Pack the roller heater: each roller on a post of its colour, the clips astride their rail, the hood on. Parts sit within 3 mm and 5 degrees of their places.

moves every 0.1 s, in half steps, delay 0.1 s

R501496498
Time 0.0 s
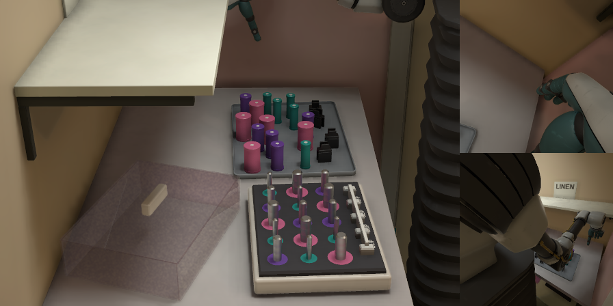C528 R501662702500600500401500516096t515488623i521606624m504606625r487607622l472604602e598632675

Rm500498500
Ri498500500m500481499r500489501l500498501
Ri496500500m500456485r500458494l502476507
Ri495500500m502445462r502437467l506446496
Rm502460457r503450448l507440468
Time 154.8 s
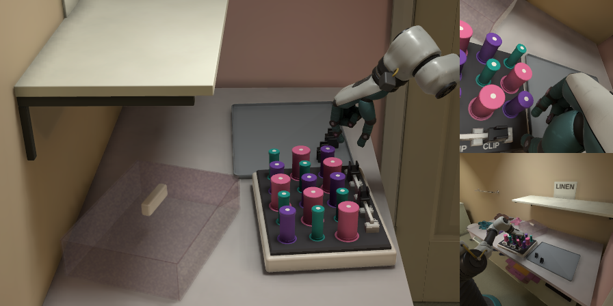C528 R557676588500600500414500551014t515527624i515568626m507544574r490540566l479539559e650631615

R496518573502540501500
R496518570500540500500
R496518570500538500500
R496516570501538498500
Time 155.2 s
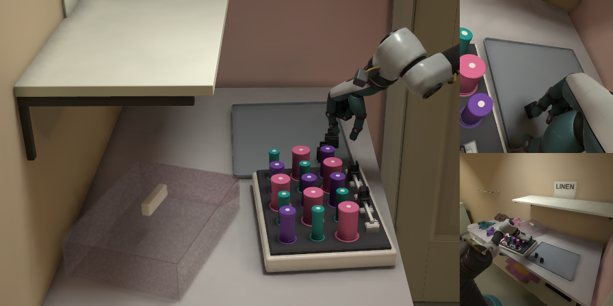C528 R556681604499600499432500573014t515527624i515568626m507544574r490540566l479539559e647625621

R498518571501538498500
R498518571502540501500
R496516570502538501500
R496516570500538500500
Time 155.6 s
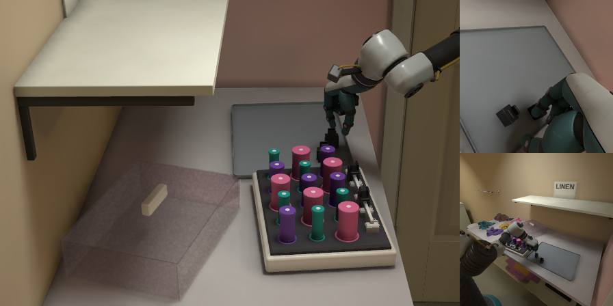C528 R555685620499600500456500590014t515527624i515568626m507544574r490540566l479539559e643622623

R497516566500536500500
R498516558500532500500
R499510541501522498500
R500502516503510500500
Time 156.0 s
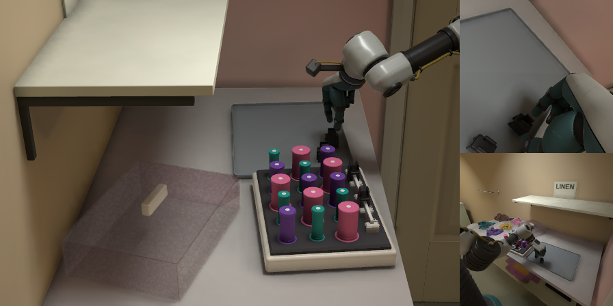C528 R555689634500600499479501598014t515527624i515568626m507544574r490540566l479539559e638622622

hold
hold
R500496497
R500502497
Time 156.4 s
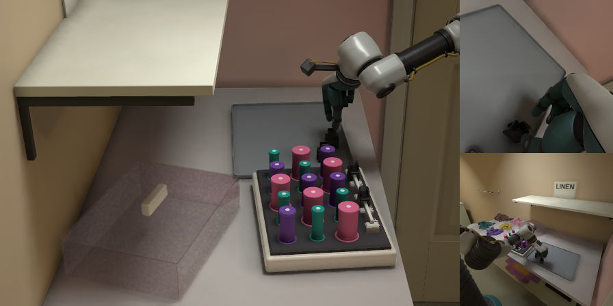C528 R555690635500600500482500598014t515527624i515568626m507544574r490540566l479539559e638622621

R500514497
R500520497498500499500t500510500i500494500
R501520498
R500514497t500505500i500493500
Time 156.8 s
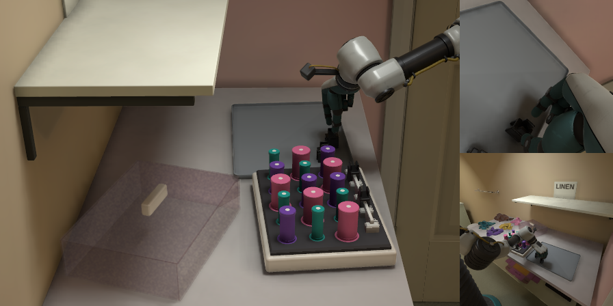C528 R554693635500600500482500598008t515531625i515565626m507544574r490540566l479539559e638625618

R501512498i500497499
R501508498t501504498i501493498
Rt501510497i501490497m500500497r500500497l501501498
R501486496t502514496i502489497
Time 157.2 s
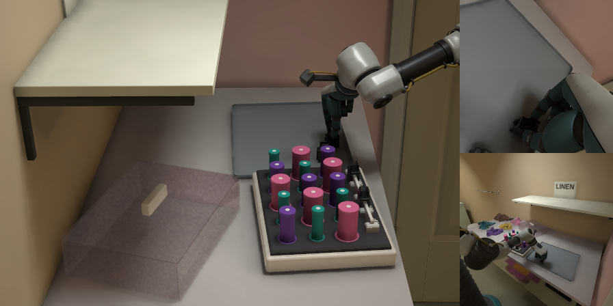C528 R554696635500600500482500598005t515533624i515562626m507544574r490540566l479539559e638626617

R501462496500498500500t501513496m500500497r500500497l501500497
R500444484502490501500m500500497r500500497l500500498
R501438464502480501500i501488496m500500497r500500497l500500498
R504448446500470500500m500500497r500500497l500500498
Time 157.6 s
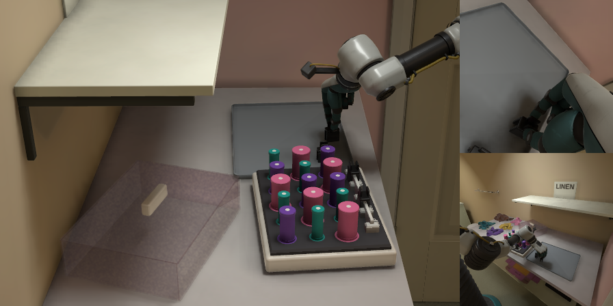C528 R554688632500600500477500597004t515534624i516562626m507544570r490540562l479540556e639620624

R505458439498464499500
R504468436498462499500m500500497r500501497l500501498
R503476434500462500500
R502480436500462500500m500500497r500501498l500501498
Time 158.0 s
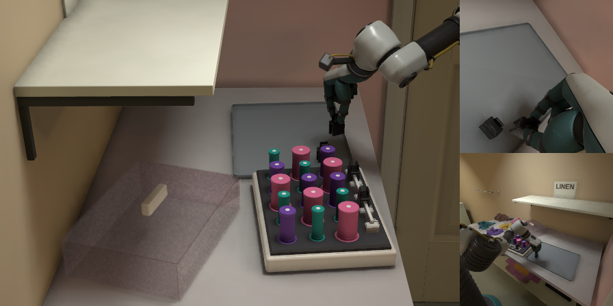C528 R555680620500600500452500588004t515534624i515561626m507544567r490540559l479540554e643617627

R503482434500462500500
R503482434500460500500m500501498r500501499l500501498
R503482434500462500500
R503482434500462500500
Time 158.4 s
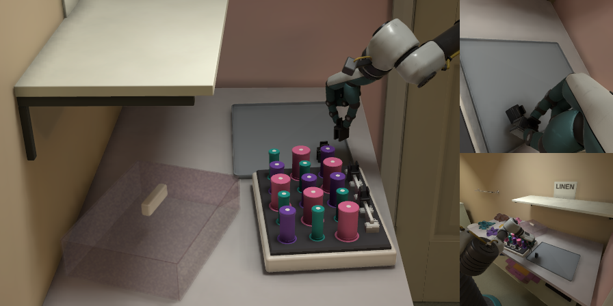C528 R556676606500600500429500571004t515534624i515561626m507545564r490541557l478541552e646619626

R503482434500462500500m500500499r499501499
R503482432498460499500
R503482432498460499500
R503486434500462500500
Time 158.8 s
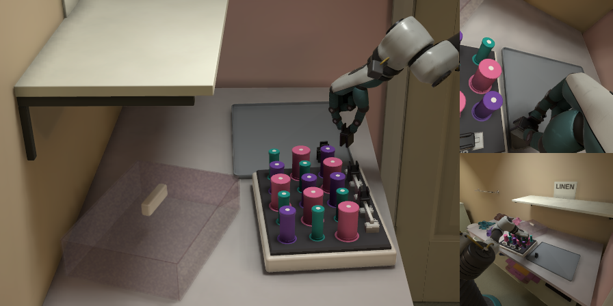C528 R557673593500600500412500548004t515534624i515561626m507545563r490542556l478542551e648624623

R503488434499462502500
R503492434500462500500
R503496434500462500500
R504502436500462500500
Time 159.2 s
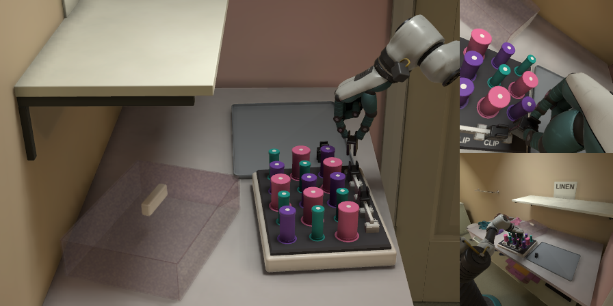C528 R557671579500600500402500522004t515534624i515561626m507545563r490542556l478542551e650631615

R504506436500462500500
R502518444500468500500
R501532459500476500500
R501530474500486500500
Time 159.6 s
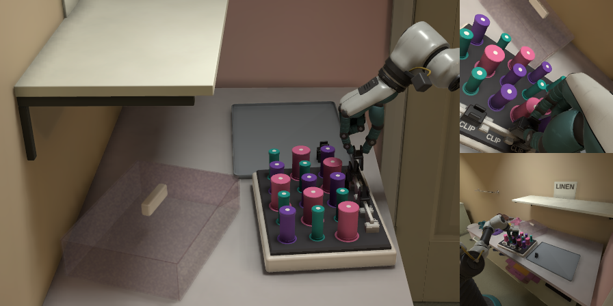C528 R558674567500600500400500497004t515534624i515561626m507545563r490542556l478542551e653638605

R500514487
R501502496498498499500
hold
hold
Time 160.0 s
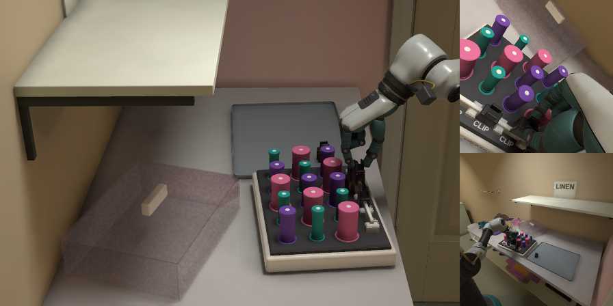C528 R558678565500600500400500492004t515534624i515561626m507545563r490542556l478542551e654639603

hold
R503502497500504506500
R504508498501508508500
R504514498
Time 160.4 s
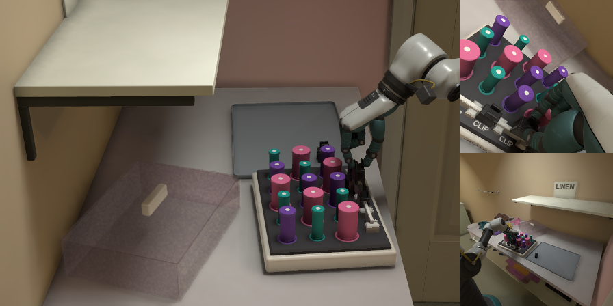C528 R558678565498600500400498494004t515534624i515561626m507545563r490542556l478542551e656640602

R501516496
R500520497
R498522499
R498518499
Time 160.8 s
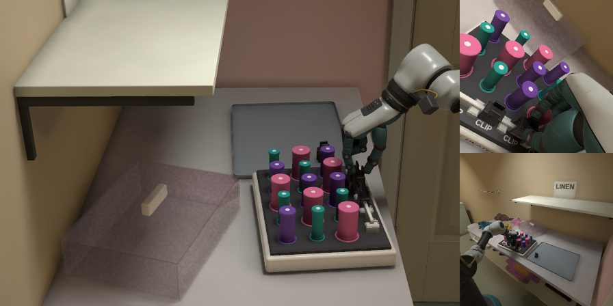C528 R559683565497600500400497495004t515534624i515561626m507545563r490542556l478542551e657641599

R500514497t501508498i502491498r500501500
R501506498t500503499i500497499r500501500
R501502498t500499500i500501500r500499500
Rt500497500i499503500r500499500
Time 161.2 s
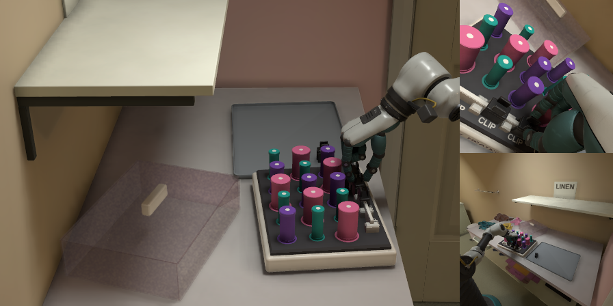C528 R559685565497600500400497495005t515533624i515562626m507545563r490543556l478542551e658641598

R500500497t500495500i500505500
Rt501494500i500505500m500499505r500499504l500498504
Ri500503500m500499504l500499503
R500494497t500498500m499498508r500499507l501498505
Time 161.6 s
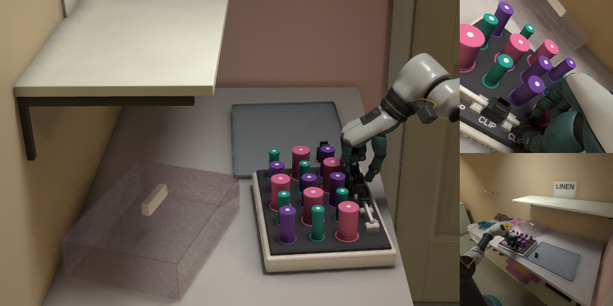C528 R558686565497600500400497495013t515528624i515568626m507544565r490541558l478540553e658642598

R501482498i500499500m500498505l501500503
R501470498r500500504l500500503
R501466498500502500500m500500502r500500502l500500502
R500468497r500500502
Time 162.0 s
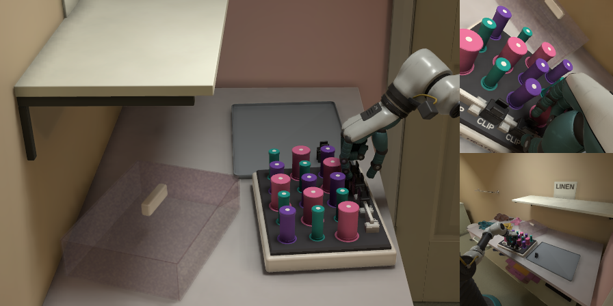C528 R559682565496600500400496495013t515526624i515567626m507542571r490540564l478540557e657641600

R500480497500500500500m499501502l501500501
Rl501500501
hold
Rm500501501l500499501
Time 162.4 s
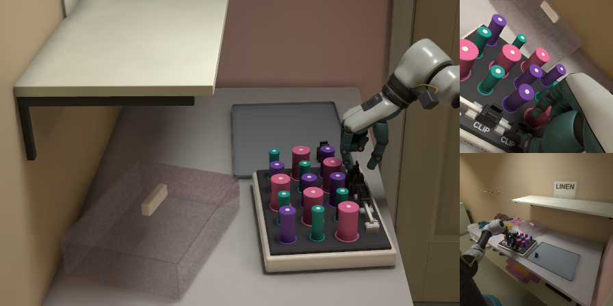C528 R559679565496600500400496496014t515526624i515567626m506543573r490540566l479539559e656640601

Rm500501501
B503504494
B508510484
R500496494 B515516472
B521523461
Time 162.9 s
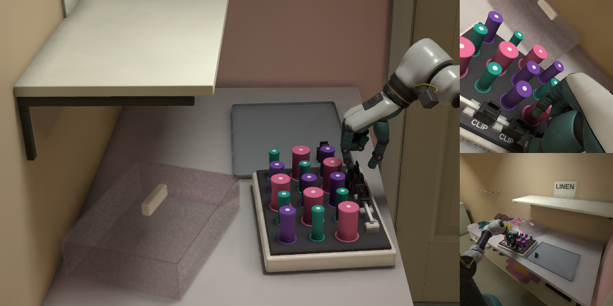C528 R560679566496600500400496500014t515526624i515567626m506543574r490540566l478539559e659640597

B527529451
B531534442
B535537435
B539541429
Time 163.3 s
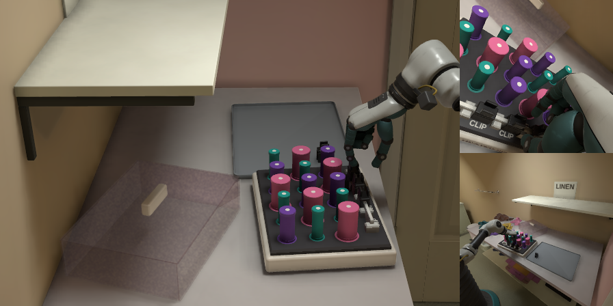C528 R562678568496600501402496517014t515526624i515567626m506543574r490540566l478539559e665641582

B542542425
B543543423
B543544421
B542544422
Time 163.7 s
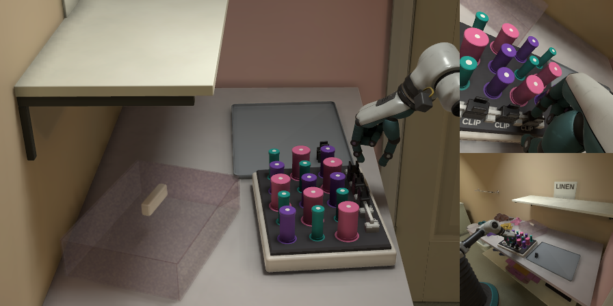C528 R566679570497600501408496539014t515526624i515567626m506543574r490540566l478539559e669640560

B541542426
B539540431
B535537436
B530531444
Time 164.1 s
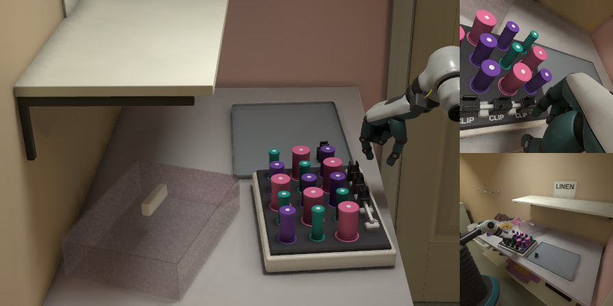C528 R570679571497600502418496558014t515526624i515567626m506543574r490540566l478539559e670640540

B525526453
B519521464
B513515474
B507508486
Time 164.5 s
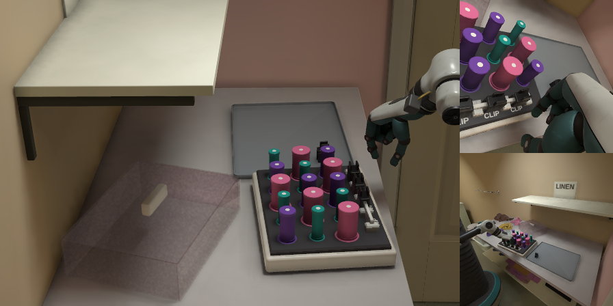C528 R572679572498600502426497567014t515526624i515567626m506543574r490540566l478539559e668640529

hold
hold
hold
hold
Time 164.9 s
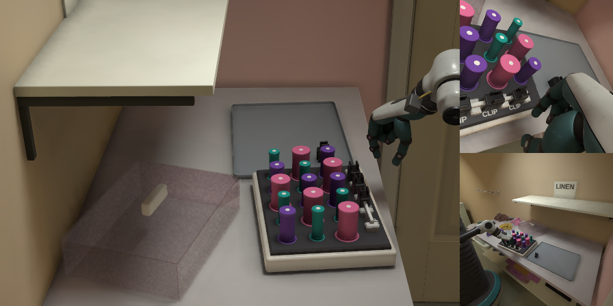C528 R573679572497600502426497568014t515526624i515567626m506543574r490540566l478539559e667640529

hold
hold
hold
hold
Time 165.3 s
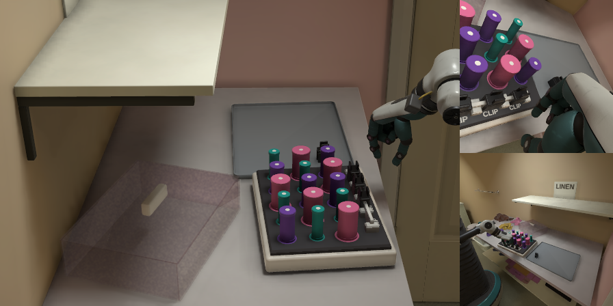C528 R572679571497600502426496567014t515526624i515567626m506543574r490540566l478539559e667640528

hold
R490502518500506500500
R478506539500514500500
R466512563498522499500
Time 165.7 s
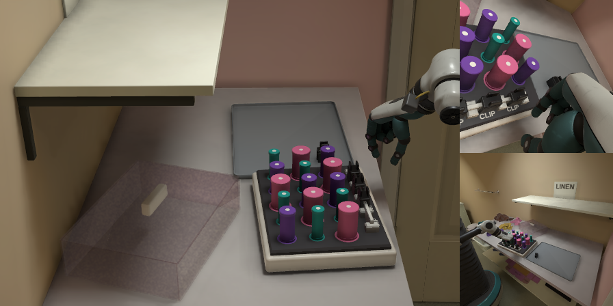C528 R570679576497600502430496571014t515526624i515567626m506543574r490540566l478539559e664641530

R457516579498526499500
R453516586498528499500
R452516588498530499500
R452516588500530500500
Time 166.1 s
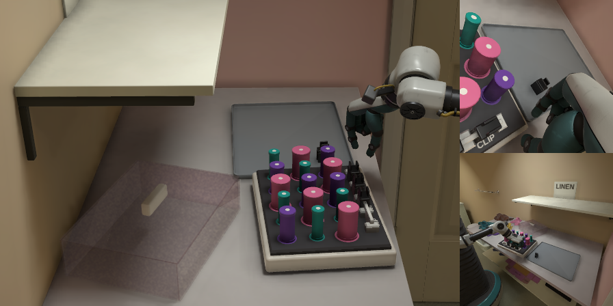C528 R561684594499600500445499584014t515526624i515567626m506543574r490540566l478539559e647640535

R453516586501530498500
R455516585501528498500
R457514582500528500500
R466512565500522500500
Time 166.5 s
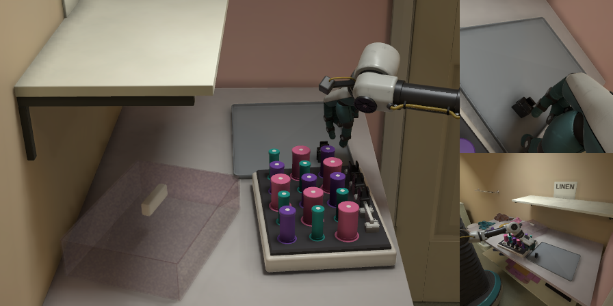C528 R552688612500600500464500593014t515526624i515567626m506543574r490540566l478539559e625635540

R473508548501518498500
R486504522
R498498506
R501496498502500501500
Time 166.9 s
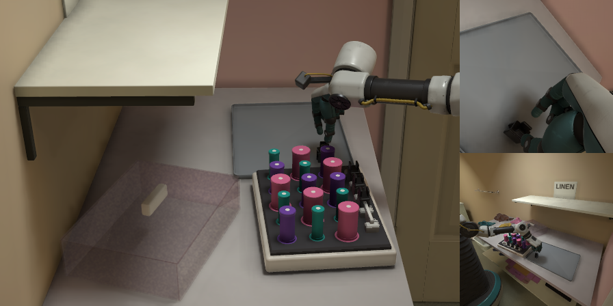C528 R548690619500600500471500596014t515526624i515567626m506543574r490540566l478539559e615630542

R503496497
R503498497
R503508497
R503518497
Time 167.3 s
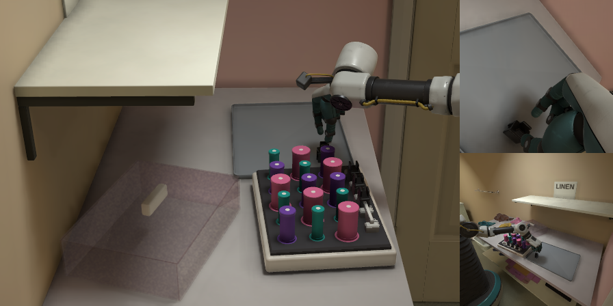C528 R548690619500600500471500596014t515526624i515567626m506543574r490540566l478539559e615631542

R503520497
R503516497502502501500t500505500i500493500
R501512496t500510500
R501508496t500505500i500492499
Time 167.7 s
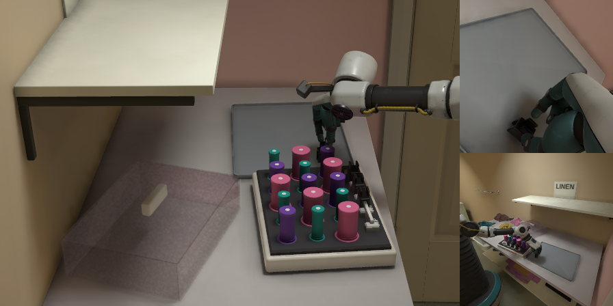C528 R548695619500600500472500596007t515531624i515562626m506544574r490540566l478539559e614631541

R501502498
Rt501503499i501493498
Rt501509497i502490497m500500497r500500497l501501498
R503496497t501512496i502488496
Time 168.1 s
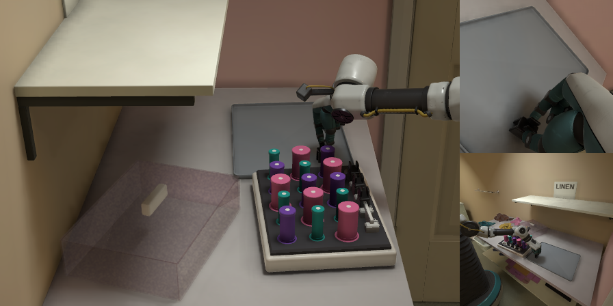C528 R548696619499600500472499596006t515531625i516560626m506544573r490540565l479539559e613630541

R501476496500498500500m500500497r500500497l501501497
R502454491500496500500m500500497r500500497
R505440475500488500500t502512497m500500497l500500498
R509438455500480500500m500500497r500500497l500500498
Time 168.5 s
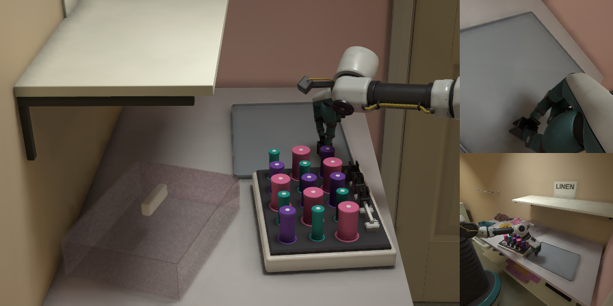C528 R549689617500600500468499595005t515532624i516560625m506544569r490540562l479540556e619632541

R510434438500470500500
R510434430500466500500m500500497r500501497l500501498
R509434424498464499500
R509436424498462499500m500500497r500501497l500501498
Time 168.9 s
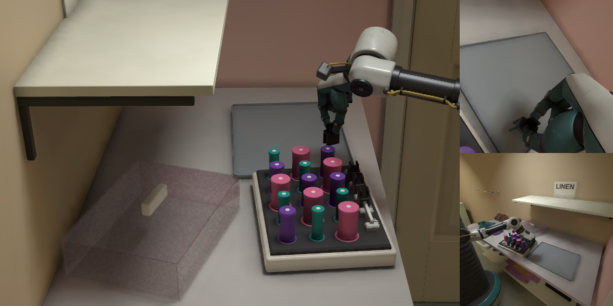C528 R551675603500600501447499585005t515532624i516560625m506544566r490541559l478541553e632637540

R511450425498462499500
R511464425500462500500m500501498r500501498l500501498
R509480427500462500500
R508492426497464500500
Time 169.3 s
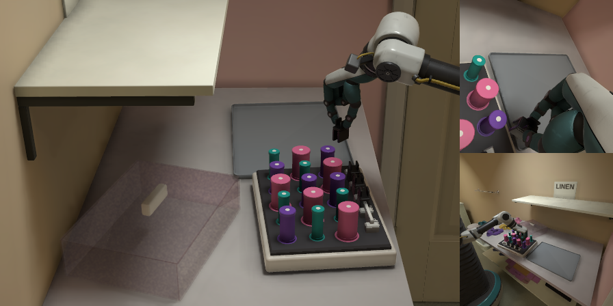C528 R553668588500600501426499567005t515532624i516560625m506545564r490542556l478542551e642639539

R509498424497464500500
R511498425500464500500
R509500424500462500500
R509502424498462499500
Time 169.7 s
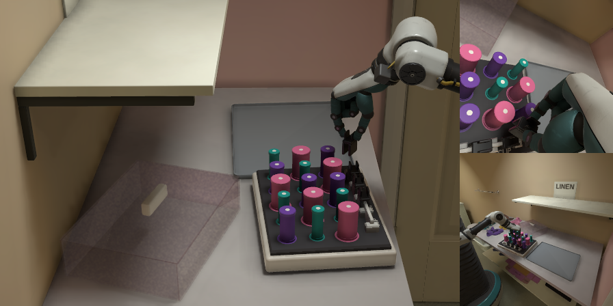C528 R555668572500600501411499545005t515532624i516560625m506545563r490542556l478542551e649641534

R508506426498462499500
R509508424500462500500
R509508424500464500500
R511510425498464499500
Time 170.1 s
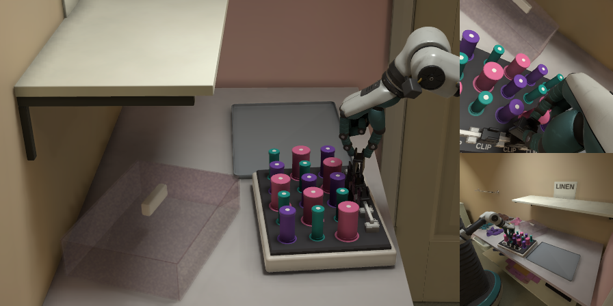C528 R557670556500600501402500520005t515532624i516560625m506545563r490542556l478542551e653644526

R508514428497464500500
R507520433500466500500
R505528447500474500500
R504536464498482499500
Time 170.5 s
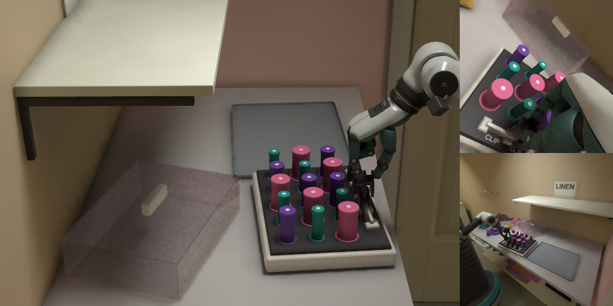C528 R559674543500600501400500496005t515532624i516560625m506545563r490542556l478542551e654646517

R501526483
hold
R498500499
hold
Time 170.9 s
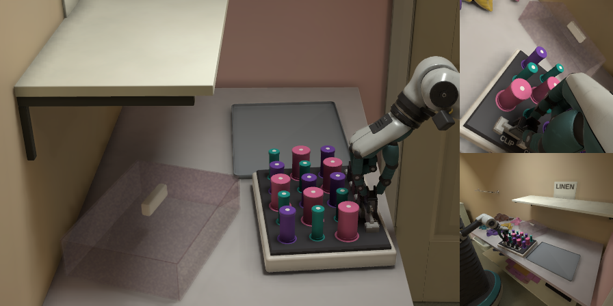C528 R559678541500600500400500492005t515532624i516560625m506545563r490542556l478542551e654647515

hold
R498500499500498503500
R498504499502496504500
R500510500500496503500
R500516497
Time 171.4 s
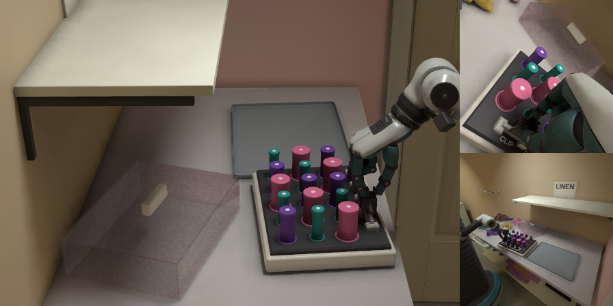C528 R559679541498600501400498491005t515532624i516560625m506545563r490542556l478542551e655646515

R500520497
R498522499
R498520499
R498514499t502510497i501491497m500500499r500501500
